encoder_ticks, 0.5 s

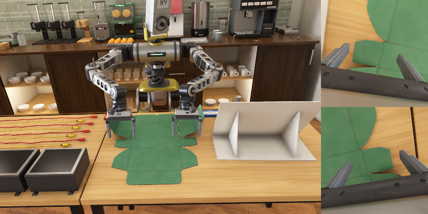R joints 84 29 -91 69 -105 70 -135, 615 -173 59, 31 2 -95, -2 -100 -3, 110. L joints 77 23 -79 65 66 -76 41, 619 142 57, 30 -3 -95, -2 -100 3, 110. Torso joints 363. Base. Camera 1588 48 702, -89 -2 -46, 0 100 -4
2999,2374,1016,2830,851,2845,506,110,2925,2314,1152,2793,2803,1185,2518,110,363,0,0,2048

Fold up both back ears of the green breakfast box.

2968,2352,1007,2798,837,2811,500,110,2894,2310,1148,2773,2786,1218,2513,110,363,0,0,2048
